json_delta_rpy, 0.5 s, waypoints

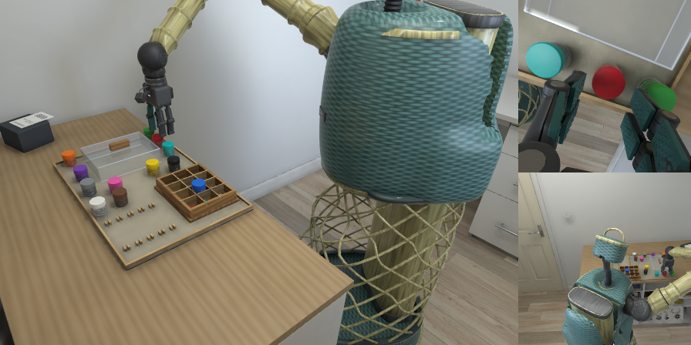R 684 -188 76, 1 0 -100, 60 -80 0, 51. Base. Camera 494 992 623, -10 -84 -53, -99 11 2

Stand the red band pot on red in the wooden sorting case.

{"arm": {"position": {"x": 0.4, "y": 0.5, "z": -17.0}}}
